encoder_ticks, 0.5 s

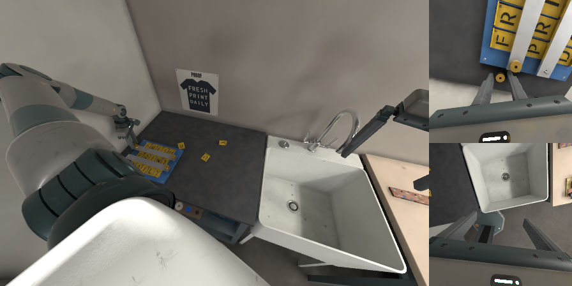R joints 115 36 -93 114 -67 92 -102, 504 -138 416, 0 0 -100, 0 -100 0, 128. L joints 13 96 -66 76 -69 43 -74, 260 828 15, -4 5 -100, -74 -67 0, 38. Torso joints 861. Base. Head 39 48. Camera 115 52 704, 52 42 -75, 63 -78 0
3358,2455,987,3348,1288,3096,892,128,2195,3143,1300,2911,1260,2535,1207,38,861,0,0,2048,2491,2596

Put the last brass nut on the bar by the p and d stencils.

3358,2455,987,3348,1288,3096,892,128,2194,3143,1298,2913,1259,2529,1208,14,861,0,0,2048,2491,2596
